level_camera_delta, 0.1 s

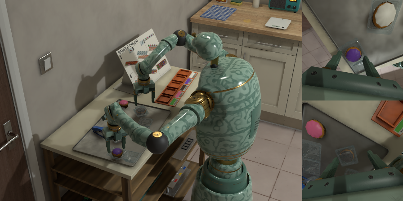R -48 1196 1920, 0 100 0, 95 0 31, 88. L -179 1217 1536, -1 100 1, 90 0 43, 64. Base. Camera 1275, 0 53 85, 100 1 0

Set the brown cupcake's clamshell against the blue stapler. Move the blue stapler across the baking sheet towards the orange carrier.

R485502475500497501500 L482479531500492500500
